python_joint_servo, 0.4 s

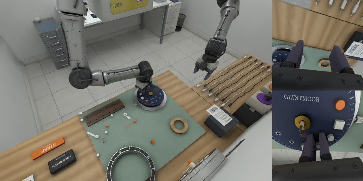R joints 19 21 -71 106 25 -92 56, 285 -35 61, -1 0 -100, 26 -97 0, 12. L joints 73 49 -105 107 70 -68 -22, 451 247 191, 0 1 -100, 100 9 0, 60. Torso joints 568. Base. Camera 736 -409 756, -52 37 -77, 56 83 2
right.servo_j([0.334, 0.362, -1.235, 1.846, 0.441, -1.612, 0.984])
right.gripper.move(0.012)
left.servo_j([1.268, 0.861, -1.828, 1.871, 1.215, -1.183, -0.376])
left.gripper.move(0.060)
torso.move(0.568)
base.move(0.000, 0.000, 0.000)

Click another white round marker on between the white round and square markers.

right.servo_j([0.325, 0.357, -1.243, 1.806, 0.422, -1.571, 0.975])
right.gripper.move(0.000)
left.servo_j([1.269, 0.864, -1.828, 1.873, 1.215, -1.185, -0.377])
